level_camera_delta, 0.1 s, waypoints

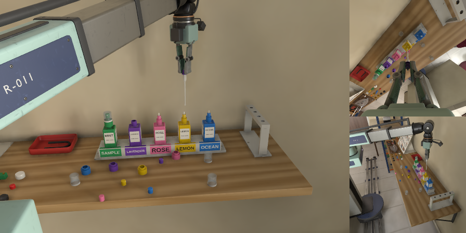R 25 232 903, 1 100 0, 81 0 -59, 10. Camera 530, -1 40 92, 100 3 0

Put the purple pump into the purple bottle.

R433500492500501501490
